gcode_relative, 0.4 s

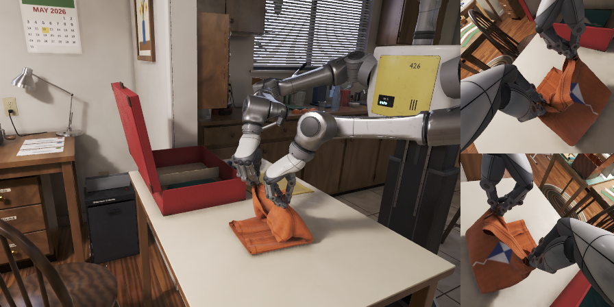R 673 -74 150, -27 0 -96, 85 47 -24, 0, tips 18 45 135, 25 52 135, 6 57 136, -11 52 131. L 670 70 147, -27 0 -96, -83 51 24, 0, tips 17 -41 135, 26 -55 136, 6 -55 134, -11 -51 131. Base. Camera 1175 681 522, -45 -84 -30, -88 47 3

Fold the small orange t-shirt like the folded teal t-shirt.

T2 G91 G1 X-0.1 Y0.4 Z0.4
